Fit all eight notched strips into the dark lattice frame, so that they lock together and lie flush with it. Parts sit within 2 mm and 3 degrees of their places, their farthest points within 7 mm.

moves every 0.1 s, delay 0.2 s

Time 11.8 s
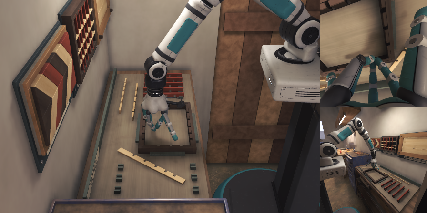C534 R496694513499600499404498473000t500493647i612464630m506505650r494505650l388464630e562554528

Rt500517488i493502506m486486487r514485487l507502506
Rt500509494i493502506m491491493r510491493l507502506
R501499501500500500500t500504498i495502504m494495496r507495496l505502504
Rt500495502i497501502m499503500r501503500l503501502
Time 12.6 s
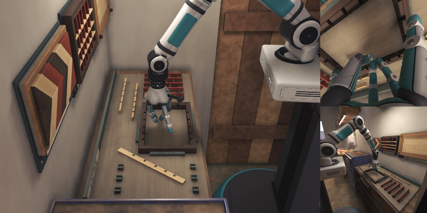C534 R497694522499600499401499486040t500470653i606466635m516521654r485521654l394466635e562553532

Rt500471493
Rt500484495i502499498m510514494r491512495
Rr494508496
Rt500496498m502503498r496505497
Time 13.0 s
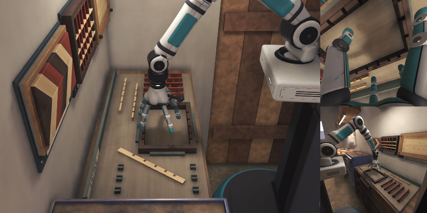C534 R497694522499600499401499486156t500413648i612464629m551570649r451568650l387463629e562553532

Rt500502500m500500499
R501499500500501500500t500506500m497496500r501498499
R501499499500502500500t500509500m496494500r504494499
R501499497500504500500t500510499m494492499r506492499
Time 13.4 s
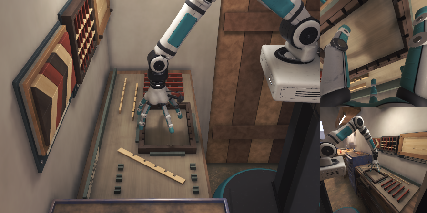C534 R497694522499600500401499487158t500411647i612463629m552572647r448572647l387463629e562553532

R500499495500507500500t500510499m494492499r506492499
R500499493500510500500t500508499m494492499r506492499
R501499492500513500500t500507500m494492500r506492500
R501499490500515500500t500506500m494491500r506491500
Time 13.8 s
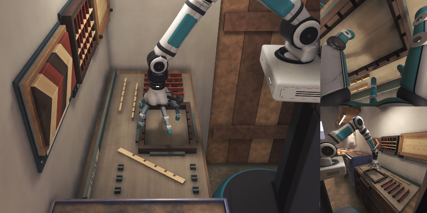C534 R497694519500600500400500497136t500424646i612463629m544561647r455561647l387463629e562553531

R500499487500518500500t500506500m494491500r507491500
R500499484500520500500t500507500m493491500r507490500
R500499483499522501500t500507500m493491500r507490500
R500499483499524501500t500508500m493490500r507490500
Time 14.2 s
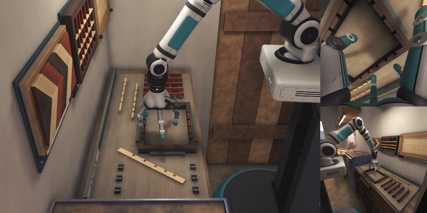C534 R497694514500600500403500523114t500431646i612463629m537551647r463551646l387463629e562554528

R500498483500524500500t500508500m493490500r507490500
R499498482500524500500t500508500m493490500r507490500
R500499482500524500500t500508500m493490497r507490496
R500499483499524500500t500509500m493490492r507490492
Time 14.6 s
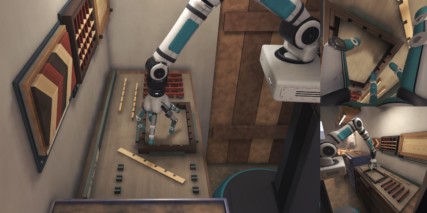C534 R496694506499600500417499555090t500441646i612463629m529540647r471540647l387463629e562555524

R500499483499524500500t500510500m493491490r507491489
R500499483500524500500t500511500m494492489r506492490
R500499482500524500500t500511495m494492492r506492493
R500499482500524500500t500512491m498496496r503497496
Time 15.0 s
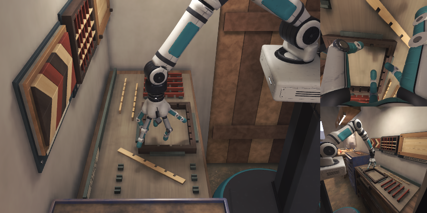C534 R496694498500600500442500581062t500452646i612463629m520528637r480528636l387463629e562557520

R500499482499524500500t500511489m498497499r502497499
R500499482499524500500t500510491m498497500r502497500
R500499483500524500500t500510494
R499499482500524500500t500503500i499500501m497497498r502497498l501500501
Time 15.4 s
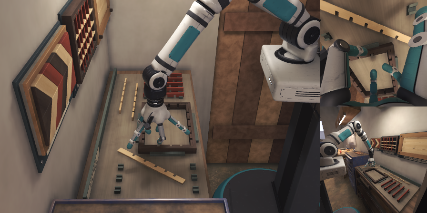C534 R495694490500600500474500597045t500467635i612463629m517524633r483523633l387463629e562558516

R500499483500524500500t500496502i501500500m499499499r501499499l501500500
R500500483500524501500t500497499
R500501482500523501500t500502498m500500501
R500502482499523500500t500505498l498499498
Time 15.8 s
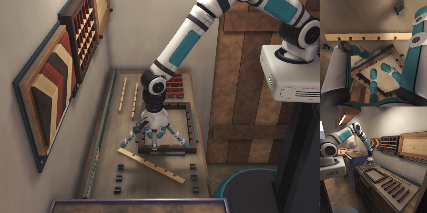C534 R495694482500600501510499600040t500468635i614463628m515521632r485521632l390464631e562561512

R500504483499523500500
R500507485500521500500t500502499m499499499l496499496
R500509487500519500500t500502500m501500500r500500501l496499496
R500511490499515500500m501500500
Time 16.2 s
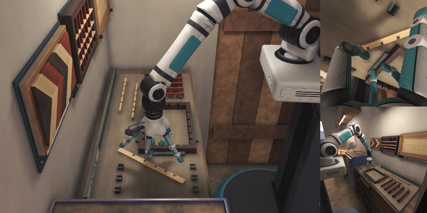C534 R494697474500600500542500591037t500472633i612464630m515521633r485521632l390464632e561564508

R501512493499511501500t500501500
R501511496500507501500
R501510498
R500507499500501500500
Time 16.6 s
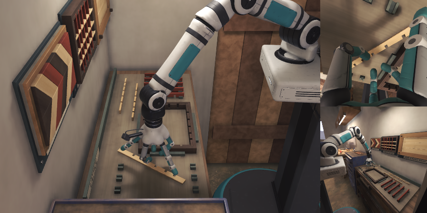C534 R494702471500600500557500582037t500474633i612464630m516521632r485521633l390464632e560569506

R501505500
hold
hold
hold
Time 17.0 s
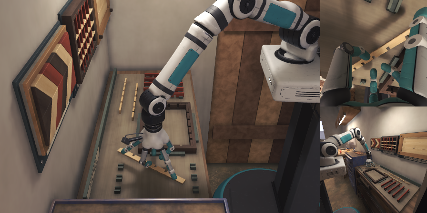C534 R494705470500600500558500581037t500474633i612464630m516521633r485521633l390464632e559571505

R501501501
R500504501
R500510501
R501514501
R501516501
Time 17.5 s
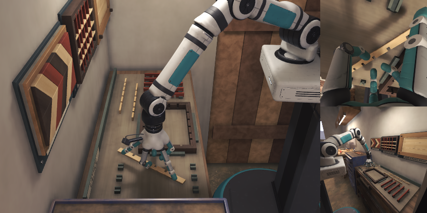C534 R494706470500600500558500581037t500474633i612464630m516521633r485521633l390464632e558573505

R500515501
R501512502
R501506501
R501502501
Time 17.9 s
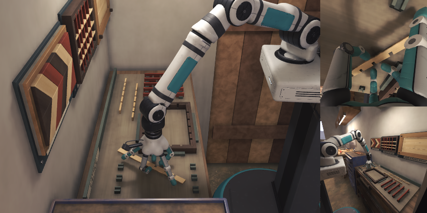C534 R494713470500600500558500581037t500474633i612464630m516521633r485521633l390464632e557577504

hold
hold
Rt500503500m498498500r502497500l497499497
Rt500505500m497496500r503496500
hold
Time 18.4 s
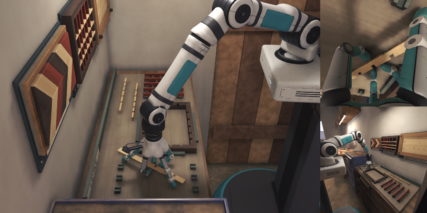C534 R494715471500600500558500581036t500474632i612464630m516521633r485521633l390464632e556578504

Rt500504500m497496500r503496500
Rt500504500m497496500r503496500
Rt500504500m497496500r503496500
Rt500499500m497496500r501498500
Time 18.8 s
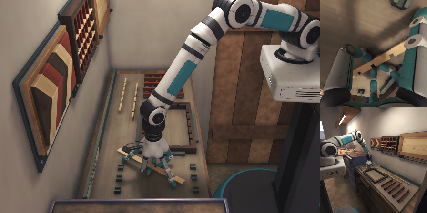C534 R494715471500600500558500581025t500480632i612464630m512516632r488516632l390464632e556578504

Rt500501499i501500499m499499499r500499499
Rt500503497i499500501m499498497r501498497l500500499
Rt500506496i495501504m498498497r502497497l503501503
Ri493502506l506502505
Ri493502506m498497498r502496498l507502505
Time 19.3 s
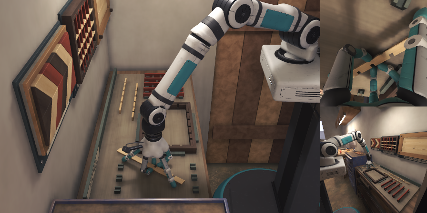C534 R494715471500600500558500581022t500480632i611464631m511515632r489515632l391464633e556578504

R501498501t500504498i494502505m499496498l507502506
R501496501i493502505
R502494501l506502505
R502491501i495502503l506502504
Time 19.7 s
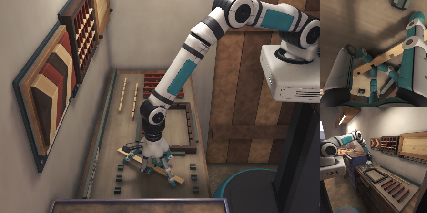C534 R494714470500600500558500581021t500481631i605466636m510515632r490515632l395466636e557577504

R501489501i495502503
R500488501i494502504r501496498l502501501
R500488501i493502504l503501502
R501488501l505502503
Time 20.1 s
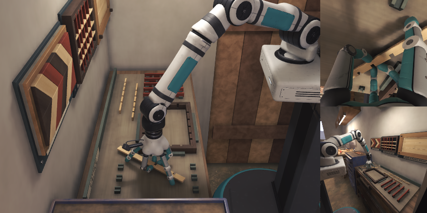C534 R494711471500600500558500581021t500481632i599468640m511515632r490515632l402468641e558575504

R501490501
R501494500i497501501m500496498l503501501
Rl502501501
Ri497501501r500495498l502501501
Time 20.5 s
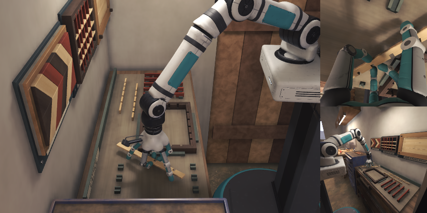C534 R494707471500600500558500581021t500481632i593470644m511515632r490515632l406469643e559572505

Rl503501502
Ri505499497l498499499
Rl497499498
Rr501496497l497499498
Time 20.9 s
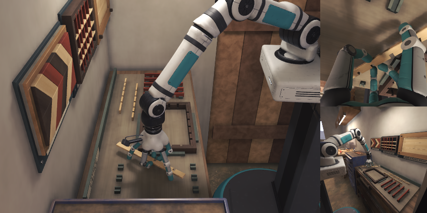C534 R494707470500600500558500581021t500481632i590471645m511515632r490515632l408470644e559572505

Ri505498497l498499498
Ri505498497l497499498
Ri505498497l496499497
Ri505498497l495498497
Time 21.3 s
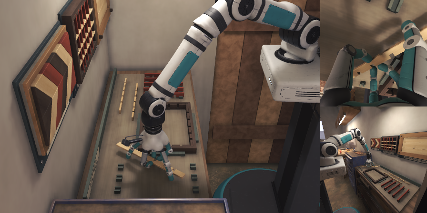C534 R494707470500600500558500581021t500481632i596469641m511515632r490515632l405469642e559572505

Ri505498497l495499497
hold
hold
R501493501
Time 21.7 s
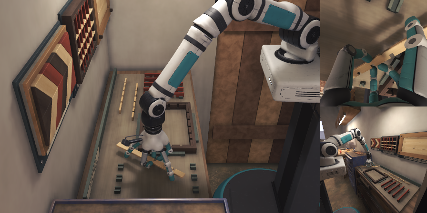C534 R494707470500600500558500581021t500481632i602467637m511515632r490515632l400468639e559572505

R501486502
R500477506500496500500
R498471512500489500500
R495473523500478500500
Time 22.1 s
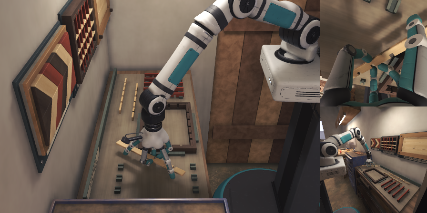C534 R494702471500600500556500583021t500481632i603466637m511515632r490515632l399468638e560569506

R493480534500469500500
R492488539500463500500
R491494541500461500500
R491498541500460500500
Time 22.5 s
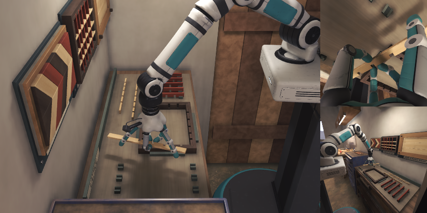C534 R491693484500600500518500598021t500481632i603466637m511515632r490515632l399468638e561562513

R491499541500460500500
R491499541501461500500
R491499541501461500500
R491499541500460500500
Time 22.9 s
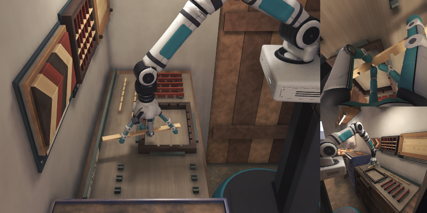C534 R486693501500600500460500592021t500481632i603466637m511515632r490515632l399468638e559561522

R491499542500460500500
R491499542500460500500
R491501541501460500500
R491506540501462500500
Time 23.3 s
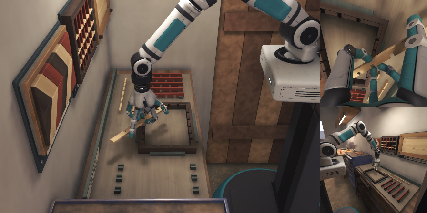C534 R482693519500600500416500554021t500481632i603466637m511515632r490515632l399468638e556561531

R492512537500464500500
R495521527500473500500
R497527516500484501500
R500524507500493501500
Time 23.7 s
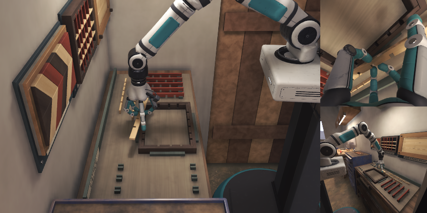C534 R479699534500600500400500507021t500481632i603466637m511515632r490515632l399468638e553566538

R501515503
R501508501
R501505501
R501502500
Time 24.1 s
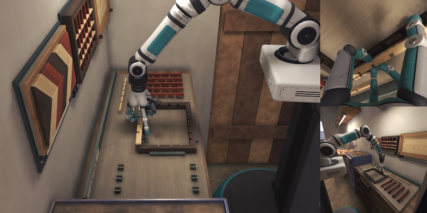C534 R478707535500600500400500500021t500481632i603466637m511515632r490515632l399468638e550571539

R501501500
hold
hold
Rt500503498i502500499m500497498r501497498l498499498
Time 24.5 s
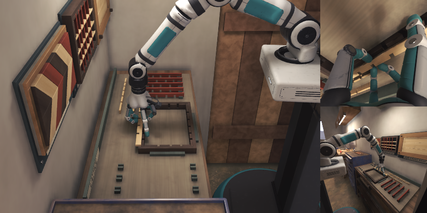C534 R478708535500600500400500501021t500481632i603466637m511515632r490515632l399468638e550572539

Rt500501499i501500500m500499499r500499499l499500499
Rt500499500i499500500m500501500r500501500l501500500
Ri498500501r499501500l501500501
Rt500499500m501501500
Rt500499500r499501500
Rt500496500m503503500r498502500
Rt500495500m503503500r497503500
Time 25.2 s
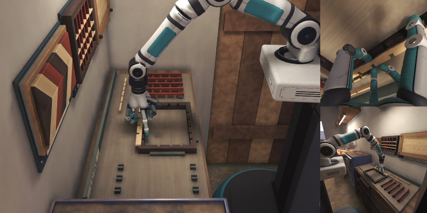C534 R478708535500600500400500501024t500479632i602466637m512516632r489516632l399467638e550572539

Rt500495500
hold
R501499501t500499500i502500499r499502500l498500499
R501497501t500501500
